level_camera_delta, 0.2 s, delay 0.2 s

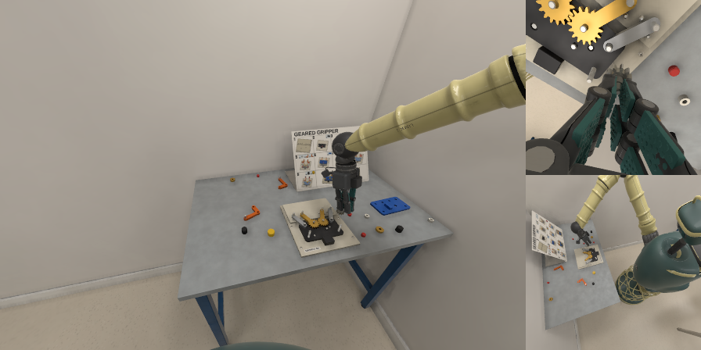R 306 464 470, 16 96 -22, 82 -1 57, 7. Base. Camera 576, 0 57 82, 100 0 0

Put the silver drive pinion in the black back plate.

R450530462499521501494 B500500500
